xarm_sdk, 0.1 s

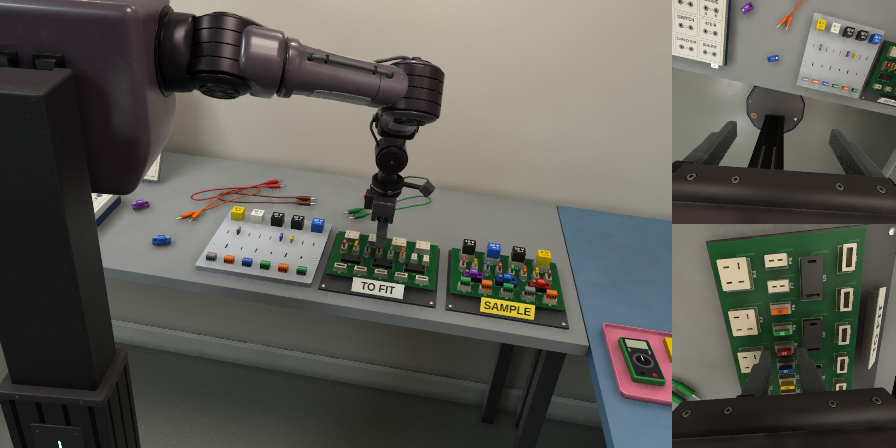R 399 -506 49, 0 0 -100, -99 13 0, 29. L 303 -53 415, 0 0 -100, 0 -100 0, 110. Base. Camera -820 -421 824, 85 1 -52, 5 -100 6
right.set_servo_cartesian([398.5, -506.2, 48.9, 179.9, 0.0, -97.3])
right.set_gripper_position(224)
left.set_servo_cartesian([302.9, -52.8, 414.6, -179.8, 0.1, 0.0])
left.set_gripper_position(850)
base.move(0.0, 0.0, 0.0)

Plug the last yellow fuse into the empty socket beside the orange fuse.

right.set_servo_cartesian([408.2, -455.7, 48.8, 179.9, 0.0, -97.2])
left.set_servo_cartesian([303.6, -52.5, 414.7, -179.9, 0.1, 0.0])
base.move(0.0, 0.2, 0.0)
